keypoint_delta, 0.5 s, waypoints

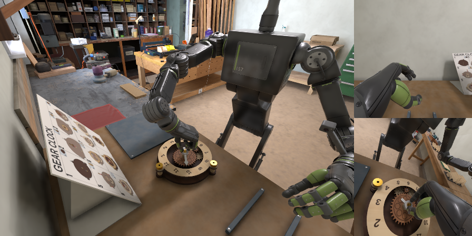R 40 441 466, 0 100 0, 96 0 27, 3, tips 15 34 125, 16 60 126, 7 43 74, -10 40 66, -21 39 60. L 255 333 201, -81 58 -7, 35 58 74, 50, tips 15 -15 124, 23 -79 126, 6 -79 125, -10 -41 66, -21 -39 59. Base. Camera 1362, 1 54 84, 100 -2 0

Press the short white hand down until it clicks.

R500500501505500501496500498t500502500i500499500m500500499r500500500l499500500 L500500500500500500500500500t500500500i500500499m500500500r500500500l500500500 B500499500
